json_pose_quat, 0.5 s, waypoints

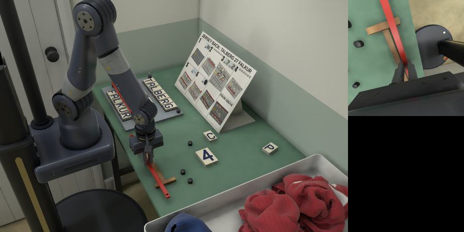R 247 -215 37, 0 1 -100, -100 1 0, 12. Base. Camera -65 -1043 925, 36 71 -61, 89 -45 0
{"arm": {"position": [0.247, -0.215, 0.037], "rotation": [0.004, -0.703, 0.711, 0.002], "gripper": 0.012}, "base": [0.000, 0.000, 0.000]}

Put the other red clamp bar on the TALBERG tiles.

{"arm": {"position": [0.279, -0.162, 0.086], "rotation": [0.004, -0.703, 0.711, 0.001], "gripper": 0.007}}
